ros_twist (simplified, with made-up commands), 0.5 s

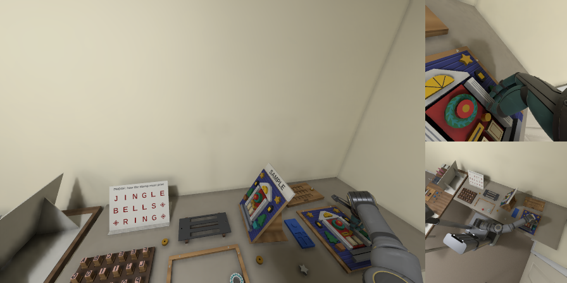R 349 -551 41, 0 9 -100, 6 -99 -9, 9, tips 13 28 104, 20 49 105, 4 49 104. Base. Camera 30 142 642, 91 -15 -39, -17 -99 0

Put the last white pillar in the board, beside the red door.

twist: {linear: {x: 0.000, y: 0.003, z: 0.003}, angular: {x: 0.04, y: 0.05, z: 0.00}}
gripper: {position: 0.000}
thumb: {thumb_x: 0.000, thumb_y: 0.000, thumb_z: 0.000}
index: {index_x: 0.000, index_y: 0.000, index_z: 0.000}
middle: {middle_x: 0.000, middle_y: 0.000, middle_z: 0.000}
cmd_vel: {linear: {x: 0.000, y: 0.000}, angular: {z: 0.000}}
